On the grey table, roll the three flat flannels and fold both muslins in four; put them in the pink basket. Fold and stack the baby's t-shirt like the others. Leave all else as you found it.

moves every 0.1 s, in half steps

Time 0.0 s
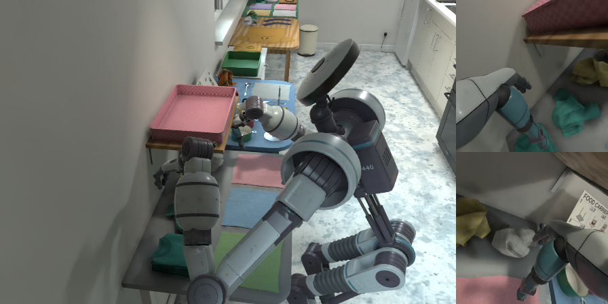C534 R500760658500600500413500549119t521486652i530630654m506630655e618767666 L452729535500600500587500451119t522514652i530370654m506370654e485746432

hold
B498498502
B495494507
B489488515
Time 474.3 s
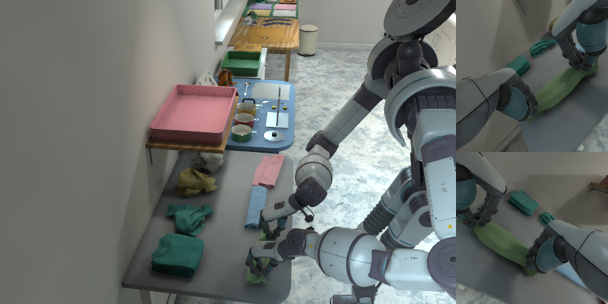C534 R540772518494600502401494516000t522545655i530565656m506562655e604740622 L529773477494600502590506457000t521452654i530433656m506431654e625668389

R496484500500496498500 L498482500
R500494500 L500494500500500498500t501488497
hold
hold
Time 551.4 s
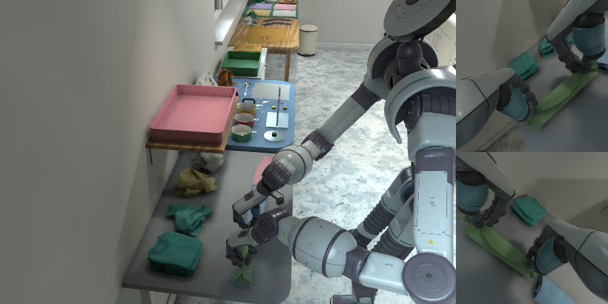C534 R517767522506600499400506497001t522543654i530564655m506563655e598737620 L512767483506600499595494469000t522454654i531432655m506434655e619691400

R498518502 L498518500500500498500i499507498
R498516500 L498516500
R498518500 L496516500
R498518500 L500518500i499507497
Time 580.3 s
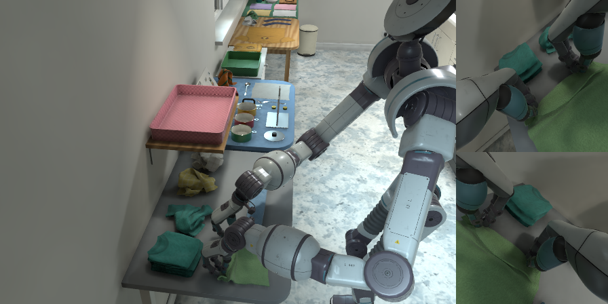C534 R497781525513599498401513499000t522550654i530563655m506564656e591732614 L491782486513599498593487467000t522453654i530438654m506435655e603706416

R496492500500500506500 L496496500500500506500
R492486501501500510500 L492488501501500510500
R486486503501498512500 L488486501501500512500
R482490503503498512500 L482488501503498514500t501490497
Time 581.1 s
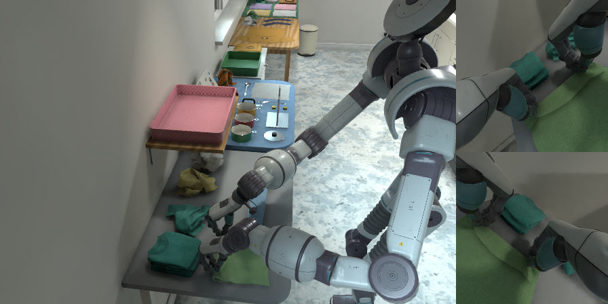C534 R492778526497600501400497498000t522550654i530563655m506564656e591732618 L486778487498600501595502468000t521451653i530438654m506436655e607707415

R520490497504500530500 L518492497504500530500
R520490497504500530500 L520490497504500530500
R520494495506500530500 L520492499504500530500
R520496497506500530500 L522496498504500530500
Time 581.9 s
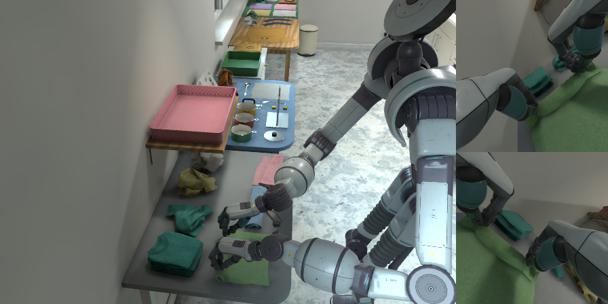C534 R498774524458591506409458497000t522550654i530564655m506564656e603739624 L492774486459591507586541469000t520451653i530438655m506436655e634717415

R520500497506500524500 L522500496504500526500
R520500497504500524500 L520500497504500524500
R520502499504500522500 L520502497502500522500
R522504496503500520500 L522504496501498520500
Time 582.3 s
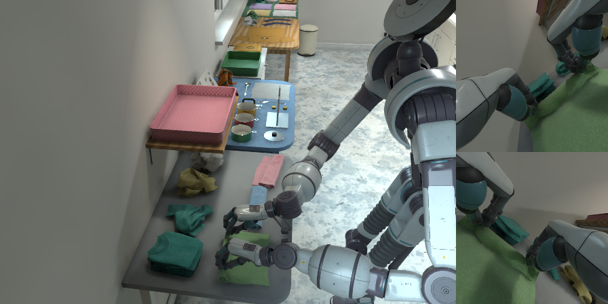C534 R502773524444582508417444495000t522550654i530564655m506564656e607741625 L496774485444583509578556470000t520451653i530438655m506436655e648725423

R522506498503500518500 L524506496503498518500
R522506496503500516500 L524506496503500516500
R514502499503500512500 L516504497501500512500
hold
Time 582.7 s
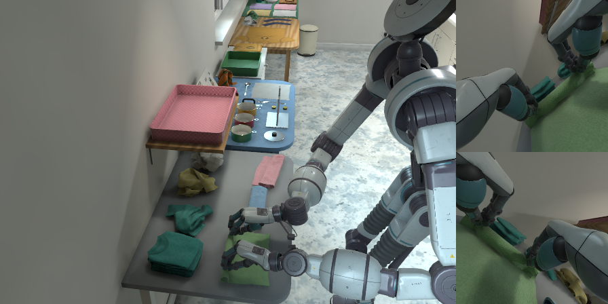C534 R505774523435576510424436494000t522551654i530564655m506564656e611743625 L500774485436576510571564471000t520450653i530438655m506436655e658732431

hold
hold
R500502498
hold
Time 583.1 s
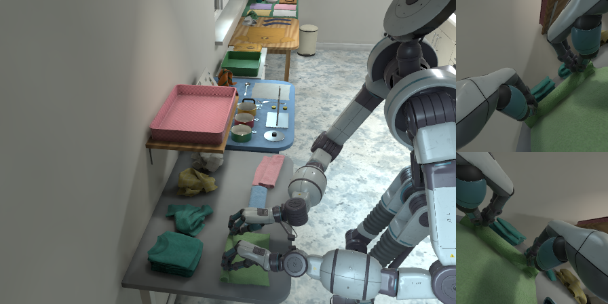C534 R505774523435575510424435494000t522551654i530564655m506564656e611743625 L499774485435575510571565472000t520450653i530438655m506436655e659732432

hold
hold
hold
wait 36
R508502499 L506502500
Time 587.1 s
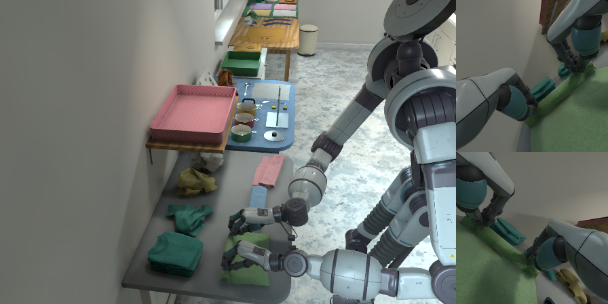C534 R505774523435575510424435494000t522551654i530564655m506564656e611743625 L500774485435575510571565472000t520450653i530438655m506436655e659732432

R514506499 L514506497500500502500
R518508497500500502500e506502502 L518508497
R516506497e504502502 L518508497500500502500
R514506497e504502500 L514506499500500500500
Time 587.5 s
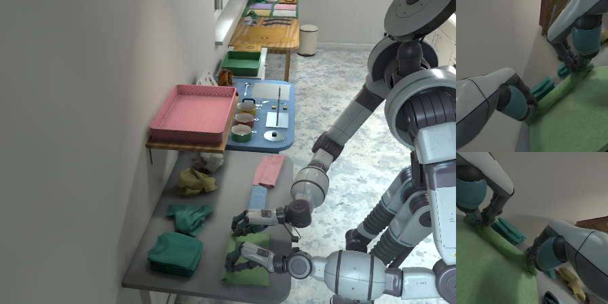C534 R509775523434575510425434494000t522551654i530564655m506564656e612743625 L503776484434575510570566472000t520450653i530438655m506436655e662733433

R512508499500500498500 L512510499500500496500
R510508499500500496500 L510506499500500496500
R508508499500500494500 L510508499500500494500
R508506497497500490500 L508506499499500490500
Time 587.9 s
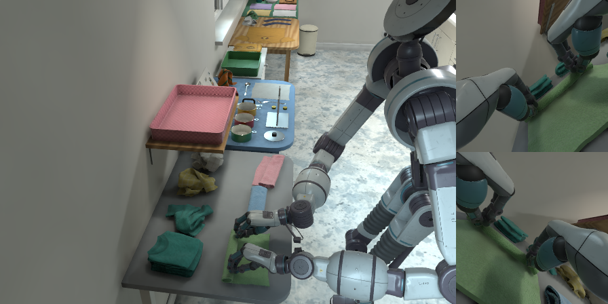C534 R511777523436577510423437494000t522551654i530564655m506564656e613744625 L505777484437577510572563472000t520450653i530438655m506436655e663732432

R504502498497502486500 L504502498497500486500
R502502500497502482500 L500502498497500484500
R502502500497500482500 L500502500497500482500
R502502500497498480500 L500502502499500480500
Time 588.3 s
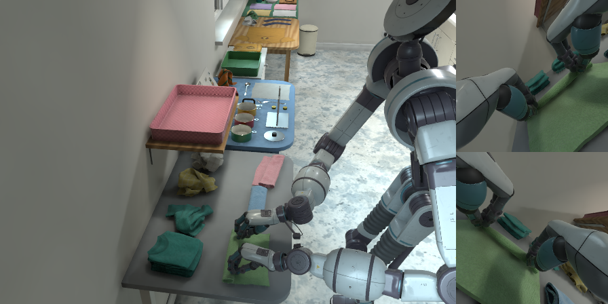C534 R512778522446584508416446496000t522550654i530564655m506564656e614744625 L506778484446584508579554470000t520450653i530438655m506436655e658726424

R500500500496500478500 L500500500496500478500
R498500500496500478500e486494497 L500500500496500478500
R498500498497500480500 L498498500497500480500
R498500500499500486500 L500500500499500486500
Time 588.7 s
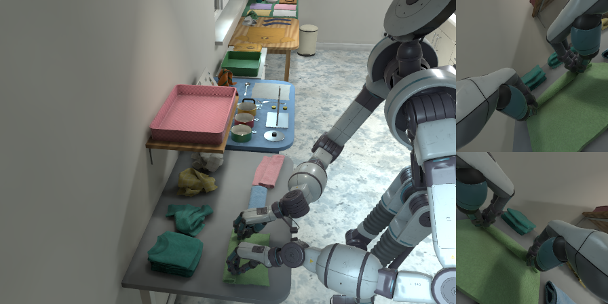C534 R512778522458591506409459497000t522550654i530564655m506564656e612743624 L506779484458591506586541469000t520450653i530438655m506436655e649718415

hold
hold
hold
hold
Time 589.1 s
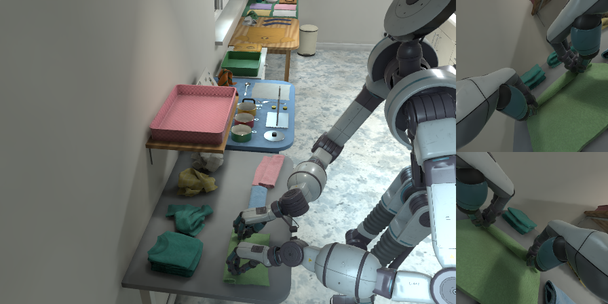C534 R512778522460591507408460497000t522550654i530564655m506564656e611743624 L507779484460591506586540469000t520450653i530438655m506436655e647716414

hold
hold
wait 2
Ri499494498 Lt502491497i500506498
Rt500505498i500499499m500500498 Lt502497498i500500499m500498499
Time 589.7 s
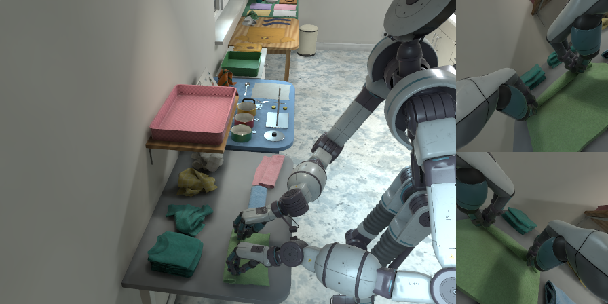C534 R512778522460591507408460497000t522550654i530564655m506564656e611743624 L507779484460591506586540469000t520450653i530438655m506436655e647716414

Rt499495499i500507500m500507499 Lt502505499i500492500m500492499
Rt499490500i500510500m500510499 Lt501509500i500487500m500489500
Rt499489500i500509500m500510500
Rt500494500m500505500
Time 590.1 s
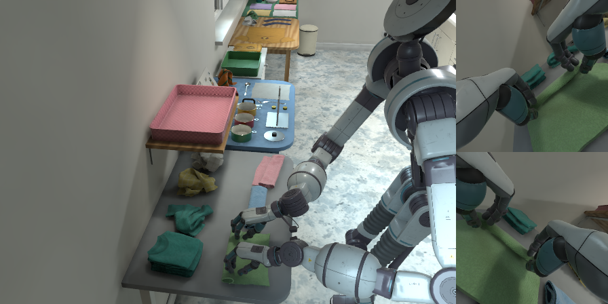C534 R512778522460591507408460497013t521541653i530574655m506575655e611743624 L507779484460591506586540469012t521459653i530426655m506425654e647716413

hold
hold
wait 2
R500500502497500492500 L500498500497500492500
R502498500497500484500 L500496500497500484500
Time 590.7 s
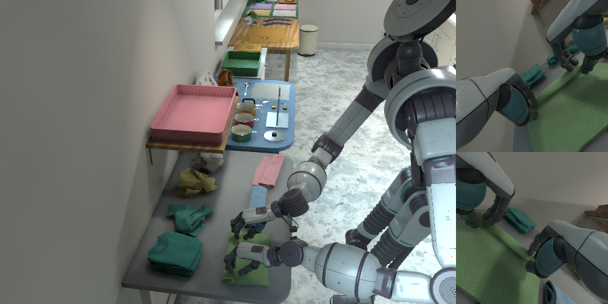C534 R513778522461592506408462497014t521541653i530575655m506576655e611743624 L507779484461592506587539469014t521459653i530425655m506425654e646716413

R502494500497500480500 L500494500497500480500e447452464
R502496498497500480500 L502498500499500480500
R502498500497500480500 L502496498497500480500
R502498500496500478500 L502498500496500478500
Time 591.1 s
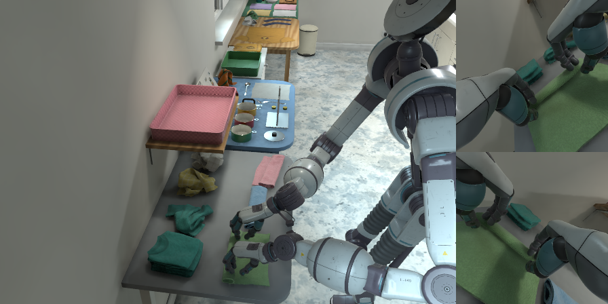C534 R513778522474597504403474497014t521541653i530575655m506576655e609742622 L508778484474596504591526469014t521459653i530425655m506425654e636707407

R502498500496500478500 L502498500496500476500
R500498500496500478500e481492493 L500498500498500478500
L500498500499502486500
R500498500500500494500
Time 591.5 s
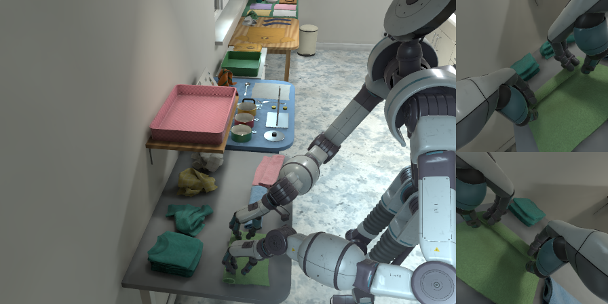C534 R514778522487599502401487498014t521541653i530575655m506576655e607741621 L508778483487599502594513468014t521459653i530425655m506425654e628702404

L502500500500500498500
hold
hold
hold
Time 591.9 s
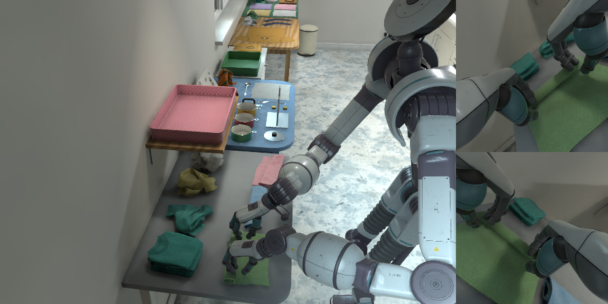C534 R514778522488599502401488498014t521541653i530575655m506576655e606741621 L509778483488599502594512468014t521459653i530425655m506425654e628702404

R498494500500500498500 L498494500500500498500
R498488500500500496500 L498488500500500496500
R498482500500500496500 L498482500500500496500
R498486500500500494500t500499500i500501500m500501500 L498484500500500494500t500502500i500498500m500498500
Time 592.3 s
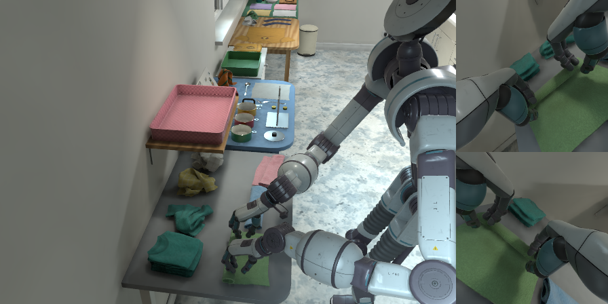C534 R514776522490599502401490498014t521541653i530575655m506576655e605741620 L509776483490600502594510468014t521459653i530425655m506425654e626700403

R492488501497500492500t500495500i500505500m500505500 L490488501497500492500t500505500i500495500m500495500
R484492503497500488500 L482490503497500488500
R478494504499500486500 L480494503499500484500
R478492504499500484500 L478492504499500484500
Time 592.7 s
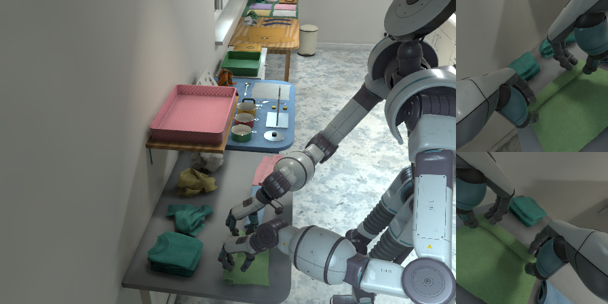C534 R512774522497600501400497498023t521536653i530580655m506580655e603739619 L506774484498600500595502468023t521464653i530420655m506420654e621699404

R478492504497500484500 L478494502497500486500
R482494503497500486500 L482494503497500486500
R488496503 L488494503
hold
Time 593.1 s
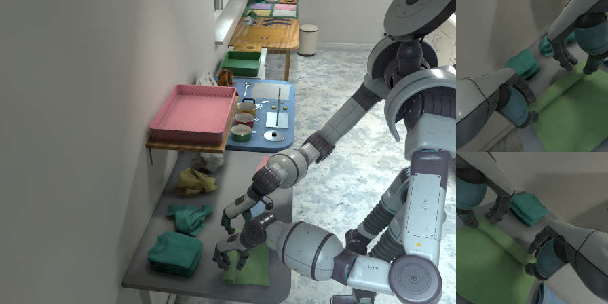C534 R509773523506600499400506498024t521536653i530580655m506580655e599737617 L503773484507600499594493468024t521464653i530420655m506420654e614700406

R500498500 L500500500
R502498498500500500500
R500500498
R492504501500500496500 L492504501500500496500
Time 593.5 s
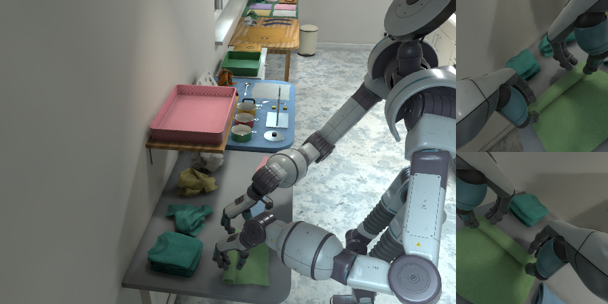C534 R509772523507600499400506498024t521536653i530580655m506580655e599737616 L503773484507600499595493468024t521464653i530420655m506420654e614700407

R482506505498500494500 L484508503499500492500
R478506506497500492500 L478508506499500492500
R478510507499500490500e482488497 L478508507499498492500
R480508505499500492500e480488497 L480508505499498492500
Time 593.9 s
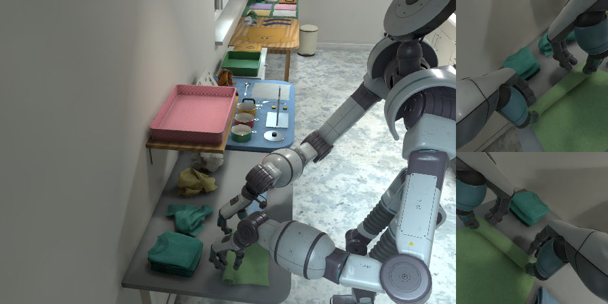C534 R505774524512599498401512497024t521536653i530580655m506580655e596735615 L499774485512599498594488468024t521464653i530420655m506420654e610702410

R480508505499500492500 L482508505497500492500
R488510503 L488510503
R494512502 L496512502500500498500
R500516500 L500516498
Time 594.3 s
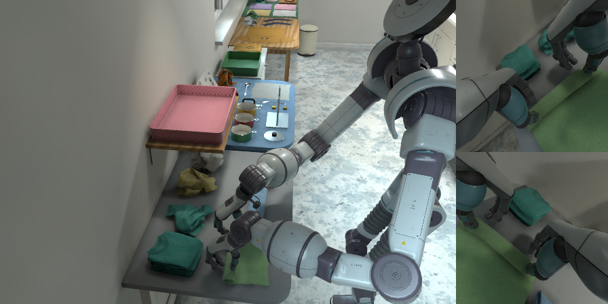C534 R502776524516599498401516497024t521536653i530580655m506580655e594734615 L497777486516599497594484469024t521464653i530420655m506420654e606704413

R502516500500500498500 L502516500500500498500
R502516500 L500516500
R500516500 L500516502
R500516500 L500516500
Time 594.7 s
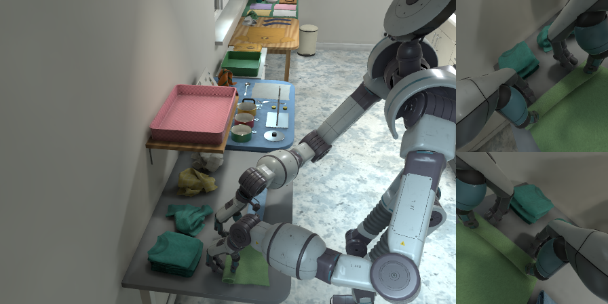C534 R503779524517599498401517497024t521536653i530580655m506580655e594735614 L497780486517599497593483469024t521464653i530420655m506420654e606706414

R500514500 L502514500
hold
R500504500 L500504500
L500502500500500498500
